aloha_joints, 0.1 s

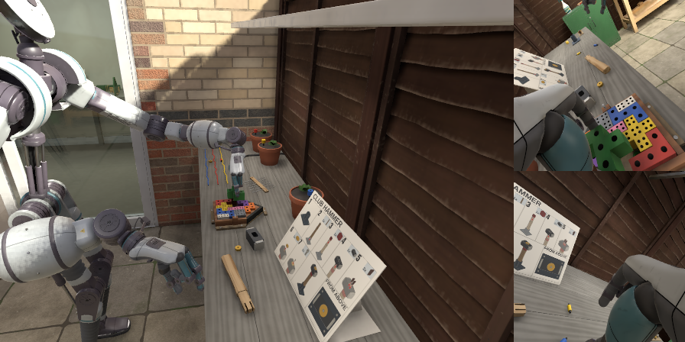R joints -18 46 16 121 -4 -54 58, 518 -600 949, 37 -28 -88, 76 -46 46, 36, tips 22 19 153, 22 96 155, 8 54 93. L joints 58 23 -50 70 81 -74 -62, 735 46 880, 0 0 -100, 0 100 0, 47, tips 21 -13 153, 21 -105 154, 9 -56 79. Torso joints 562. Base. Camera 570 -1225 1571, 19 89 -42, 98 -20 2
[1.007, 0.405, -0.876, 1.221, 1.405, -1.296, -1.074, 0.39, 0.021, -0.013, 0.153, 0.021, -0.105, 0.154, 0.009, -0.056, 0.079, -0.311, 0.810, 0.287, 2.104, -0.063, -0.940, 1.011, 0.30, 0.022, 0.019, 0.153, 0.022, 0.096, 0.155, 0.008, 0.054, 0.093, 0.562, 0.000, 0.000, 0.000]

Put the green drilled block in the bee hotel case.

[0.991, 0.391, -0.880, 1.203, 1.404, -1.278, -1.099, 0.26, 0.022, -0.026, 0.153, 0.022, -0.094, 0.154, 0.009, -0.056, 0.079, -0.312, 0.809, 0.287, 2.104, -0.063, -0.938, 1.011, 0.30, 0.022, 0.019, 0.153, 0.022, 0.096, 0.155, 0.008, 0.054, 0.093, 0.562, 0.000, 0.000, 0.000]
